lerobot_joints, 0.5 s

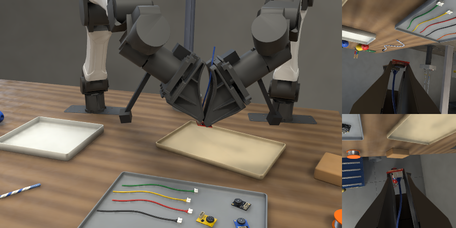R joints 32 35 64 55 40 -60, 424 54 994, -16 80 -58, -97 -23 -4, 25. L joints 18 9 105 29 44 -46, 423 78 983, 18 -81 -56, 98 19 4, 21. Camera 1023 81 1229, -92 -12 -36, -13 99 0
{"right_j1.pos": 32.2, "right_j2.pos": 34.8, "right_j3.pos": 63.8, "right_j4.pos": 55.2, "right_j5.pos": 40.3, "right_j6.pos": -60.1, "right_grip.pos": 34, "left_j1.pos": 17.8, "left_j2.pos": 8.6, "left_j3.pos": 105.0, "left_j4.pos": 29.4, "left_j5.pos": 44.2, "left_j6.pos": -46.0, "left_grip.pos": 28}

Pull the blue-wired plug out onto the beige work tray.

{"right_j1.pos": 32.2, "right_j2.pos": 34.8, "right_j3.pos": 63.7, "right_j4.pos": 55.4, "right_j5.pos": 40.2, "right_j6.pos": -60.1, "right_grip.pos": 12, "left_j1.pos": 17.8, "left_j2.pos": 8.6, "left_j3.pos": 105.0, "left_j4.pos": 29.8, "left_j5.pos": 44.4, "left_j6.pos": -46.0, "left_grip.pos": 14}
